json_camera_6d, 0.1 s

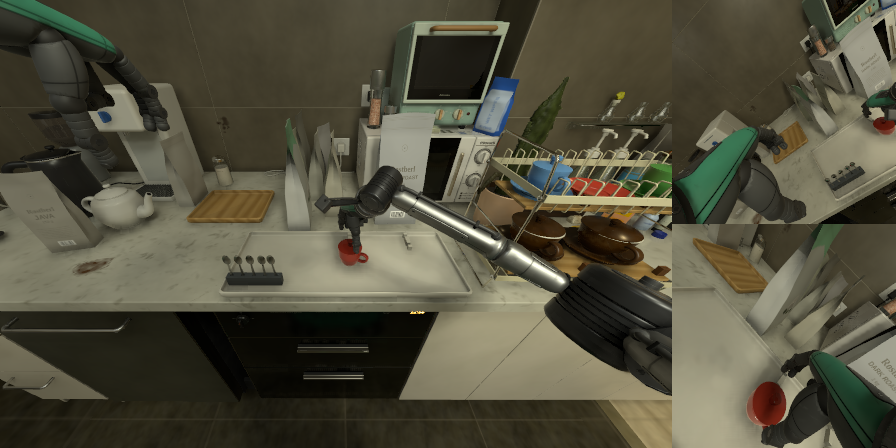R 37 31 588, 0 79 62, -27 -60 76, 80, tips 15 -1 125, 24 94 126, 7 94 125, -10 40 66, -21 39 59. L -247 -107 271, -1 70 72, 0 72 -70, 76, tips 15 -1 125, 24 -92 125, 7 -92 125, -10 -40 66, -21 -39 60. Base. Head 0 30. Camera 470, 0 -81 -59
{"right": {"position": [0.037, 0.031, 0.588], "rotation": [-0.962, 0.170, -0.215, -0.274, -0.595, 0.756], "gripper": 0.080, "thumb": [0.015, -0.001, 0.125], "index": [0.024, 0.094, 0.126], "middle": [0.007, 0.094, 0.125], "ring": [-0.010, 0.040, 0.066], "little": [-0.021, 0.039, 0.059]}, "left": {"position": [-0.247, -0.107, 0.271], "rotation": [1.000, 0.007, 0.001, -0.004, 0.717, -0.697], "gripper": 0.076, "thumb": [0.015, -0.001, 0.125], "index": [0.024, -0.092, 0.125], "middle": [0.007, -0.092, 0.125], "ring": [-0.010, -0.040, 0.066], "little": [-0.021, -0.039, 0.060]}, "base": [0.000, 0.000, 0.000], "head": [0.001, 0.519]}

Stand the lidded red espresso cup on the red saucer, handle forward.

{"right": {"position": [0.037, 0.030, 0.585], "rotation": [-0.962, 0.164, -0.220, -0.274, -0.574, 0.772], "gripper": 0.080, "thumb": [0.015, -0.002, 0.125], "index": [0.024, 0.094, 0.126], "middle": [0.007, 0.094, 0.126], "ring": [-0.010, 0.040, 0.066], "little": [-0.021, 0.039, 0.060]}, "left": {"position": [-0.247, -0.107, 0.271], "rotation": [1.000, 0.007, 0.001, -0.004, 0.717, -0.697], "gripper": 0.077, "thumb": [0.015, -0.001, 0.124], "index": [0.024, -0.092, 0.125], "middle": [0.006, -0.092, 0.125], "ring": [-0.010, -0.040, 0.065], "little": [-0.021, -0.039, 0.059]}, "base": [0.000, 0.000, 0.000], "head": [0.002, 0.521]}
